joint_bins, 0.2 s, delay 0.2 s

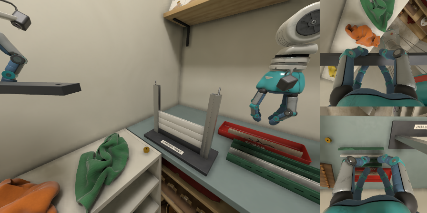R joints 99 87 -112 121 97 -63 56, 375 -370 227, 1 1 -100, 99 -15 1, 28, tips 0 -21 123, 21 0 123, 0 21 123, -21 0 123. L joints 85 65 -64 119 -77 94 9, 383 216 338, 0 -1 -100, 44 -90 1, 37, tips 0 25 122, 25 0 122, 0 -25 122, -24 0 122. Torso joints 512. Base. Head -12 21. Camera 167 -19 365, 91 -19 -36, -20 -98 0

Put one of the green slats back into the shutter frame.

106 126 121 122 109 149 128 58 128 128 128 128 128 128 128 128 128 128 128 128 128 128 128 128 128 128 128 44 128 128 128 128 128 128 128 128 128 128 128 128 128 128 128 128 128 128
